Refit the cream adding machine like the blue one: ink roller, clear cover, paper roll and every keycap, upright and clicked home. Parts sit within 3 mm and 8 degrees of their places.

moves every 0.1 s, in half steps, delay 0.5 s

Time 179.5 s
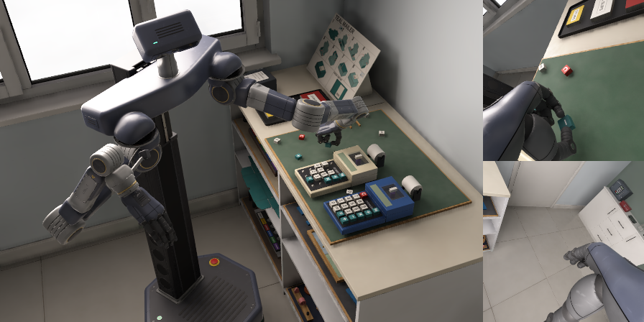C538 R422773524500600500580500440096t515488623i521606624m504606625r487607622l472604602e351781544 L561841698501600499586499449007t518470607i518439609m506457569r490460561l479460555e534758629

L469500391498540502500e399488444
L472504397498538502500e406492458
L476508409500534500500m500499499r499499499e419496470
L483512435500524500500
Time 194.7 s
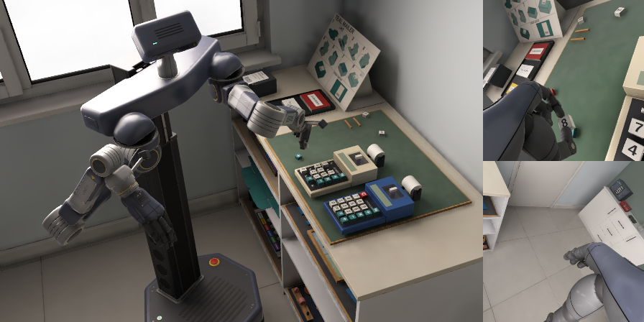C538 R422773524500600500580500440096t515488623i521606624m504606625r487607622l472604602e351781544 L537830685500600500467499406008t518470607i518438608m506456563r490459557l478459552e499741599

L521528477498530498500
L510520490498514500500
L502510498
L500504502
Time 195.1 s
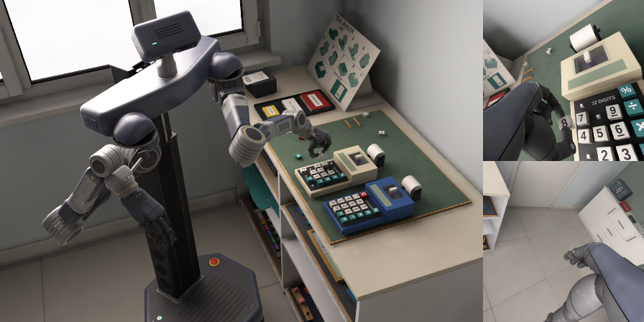C538 R422773524500600500580500440096t515488623i521606624m504606625r487607622l472604602e351781544 L551831668500600500417500445008t518470607i518439608m506455563r490458556l478458551e485760595

hold
hold
hold
hold
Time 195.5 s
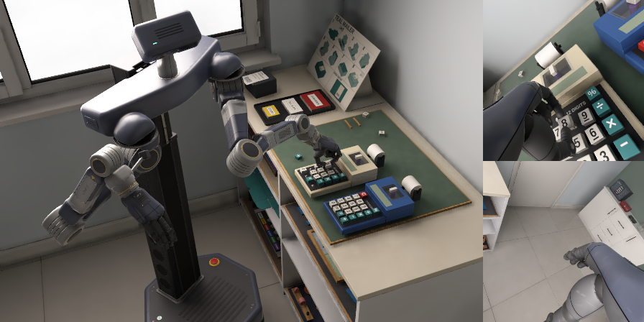C538 R422773524500600500580500440096t515488623i521606624m504606625r487607622l472604602e351781544 L556836661500600500405500468008t518470607i518439608m506455563r490458556l478458551e482773598

hold
L498500504
hold
L500500504
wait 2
L500506502
L500510502
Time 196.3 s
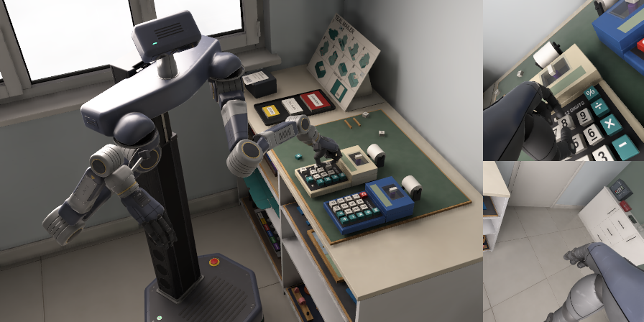C538 R422773524500600500580500440096t515488623i521606624m504606625r487607622l472604602e351781544 L556837661500600500405500468008t518470607i518439608m506455563r490458556l478458551e483773598

L500512502
L500510502
L500508502
L500506502
L500508502
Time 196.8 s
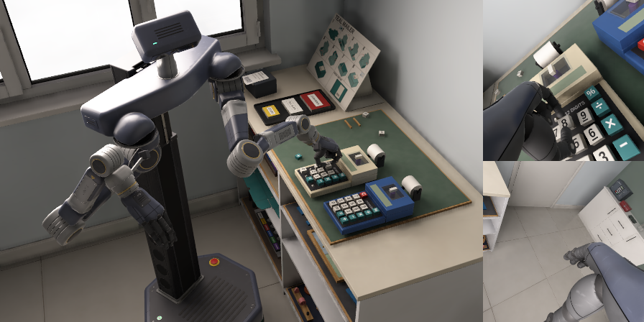C538 R422773524500600500580500440096t515488623i521606624m504606625r487607622l472604602e351781544 L556837662500600500405500468008t518470607i518439608m506455563r490458556l478458551e483773598

L500510502
hold
hold
hold
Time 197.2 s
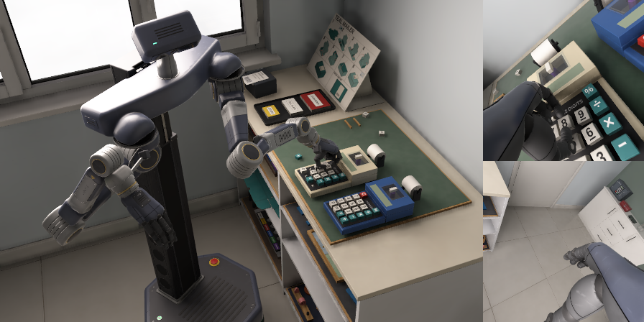C538 R422773524500600500580500440096t515488623i521606624m504606625r487607622l472604602e351781544 L557839662500600500405500468008t518470607i518438608m506455563r490458556l478458551e482775598

L500502502
L500496502
L500492502500498500500e504484496
L498488502
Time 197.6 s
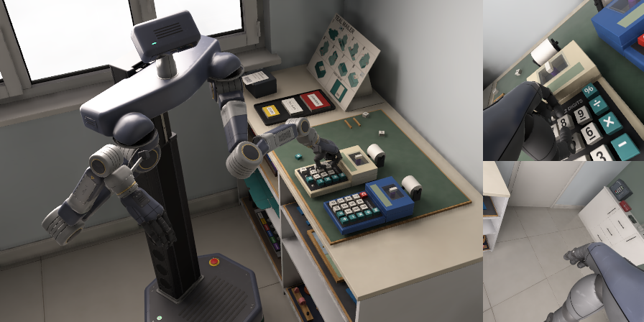C538 R422773524500600500580500440096t515488623i521606624m504606625r487607622l472604602e352781544 L556840662501600500405501468008t517470606i518438608m506455563r490458556l478458551e482775599

L498492502500500500500
hold
hold
hold
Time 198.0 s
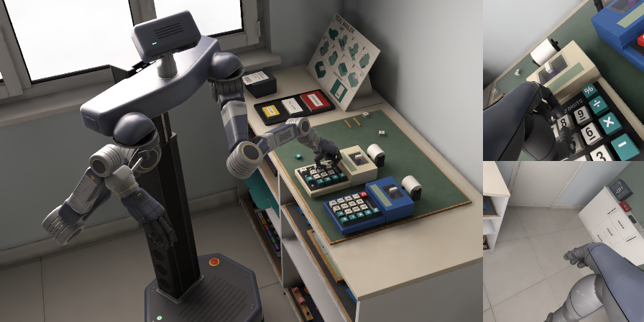C538 R422773524500600500580500440096t515488623i521606624m504606625r487607622l472604602e352781543 L557840662500600500405500468008t517470607i518438608m506455563r490458556l478458551e483775598

L500506502
L500510502500502500500
L500510502
L498508500
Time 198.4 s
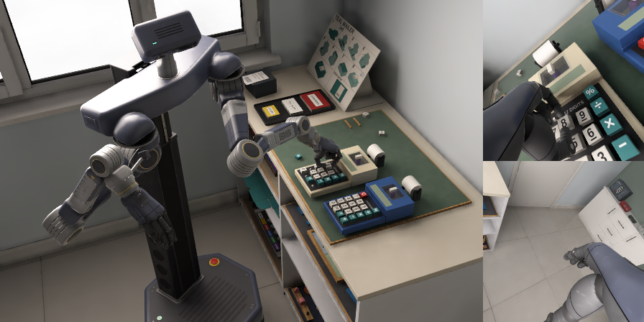C538 R422773524500600500580500440096t515488623i521606624m504606625r487607622l472604602e351781544 L556838661500600500406500467008t517470607i518438608m506455563r490458556l478458551e483773598

L498508500
L500508502
hold
hold
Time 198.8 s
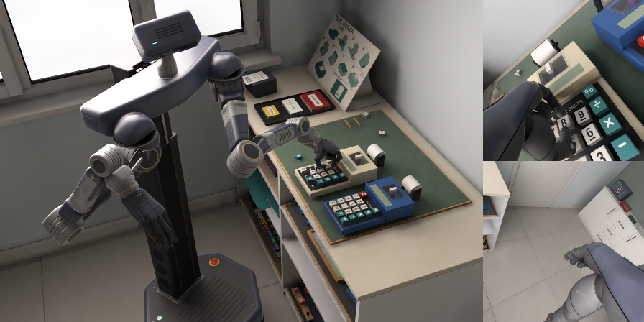C538 R422773524500600500580500440096t515488623i521606624m504606625r487607622l472604602e351781544 L557839661500600500405500468008t517470607i518438608m506455563r490458556l478458551e483774598

hold
hold
Lt501494497i502509495r500499500
L500500504t500497499i501504498
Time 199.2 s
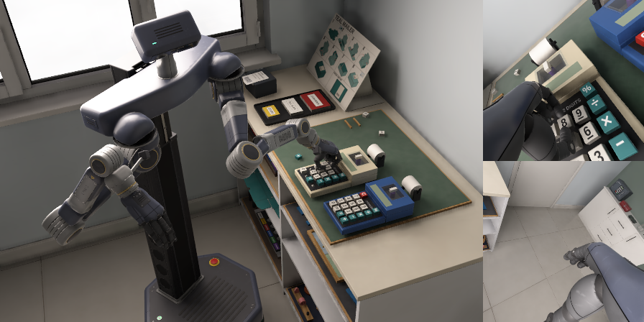C538 R422773524500600500580500440096t515488623i521606624m504606625r487607622l472604602e351781544 L556840661500600500405500468008t517470607i518438608m506455563r490458556l478458551e482775598

L500496504t500501500i500499500r500501500
L500490502t499502500i499498500r500501500
L500486502t499504501i499496500
L498482504t499508500i499491500m500501503r500501502l500501502
